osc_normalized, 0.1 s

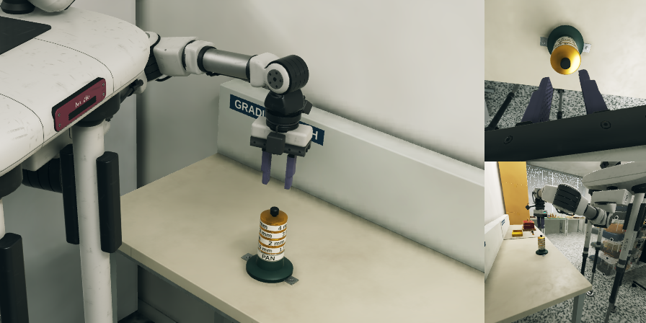R 491 -354 216, 0 0 -100, 0 -100 0, 36. Base. Camera -873 -732 978, 84 28 -46, 34 -94 5

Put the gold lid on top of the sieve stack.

done
